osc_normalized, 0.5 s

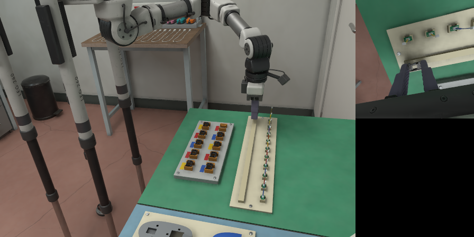R 700 -23 838, 0 1 -100, 0 -100 -1, 23. Base. Camera 752 -934 1346, -29 82 -50, 95 29 -8

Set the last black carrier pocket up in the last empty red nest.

[-0.439, -0.341, 0.062, 0.000, 0.000, 0.000, 0.65, 0.000, 0.000, 0.000]
